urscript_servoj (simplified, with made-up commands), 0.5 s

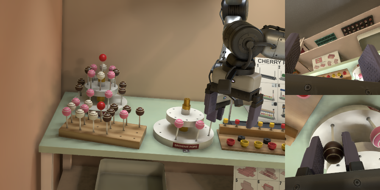R joints -49 8 -16 106 -12 -55 121, 26 -185 111, 5 -3 -100, 99 -13 6, 30. L joints 49 18 -58 80 49 -96 48, 561 100 366, 0 0 -100, 0 -100 0, 94. Torso joints 745. Base. Camera 1417 456 724, -77 -54 -34, -60 80 8
right: servoj([-0.8549, 0.1390, -0.2838, 1.8498, -0.2030, -0.9594, 2.1034])
right: rq_move(172)
left: servoj([0.8521, 0.3185, -1.0183, 1.3885, 0.8523, -1.6735, 0.8362])
left: rq_move(0)
set_torso([0.745])
set_base([0.000, 0.000, 0.0000])

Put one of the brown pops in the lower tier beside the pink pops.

right: servoj([-0.8332, 0.1333, -0.2794, 1.8000, -0.2001, -0.9310, 2.1023])
right: rq_move(174)
